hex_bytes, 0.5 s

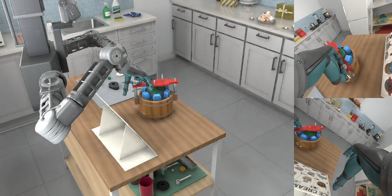R -82 641 1153, 0 100 0, 89 0 46, 96, tips 15 -12 123, 21 106 124, 4 106 125, -13 107 122. L -118 833 1565, -3 99 -14, -99 -1 17, 7, tips 18 -30 107, 18 -61 109, 6 -44 68, -10 -42 60. Base. Camera 1035, -3 51 86, 100 6 0

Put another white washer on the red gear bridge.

800800800800800800000800800800800800800800800800800800800800800800800800800D067FF85B7F67F37817F480080182F80080C838800800800
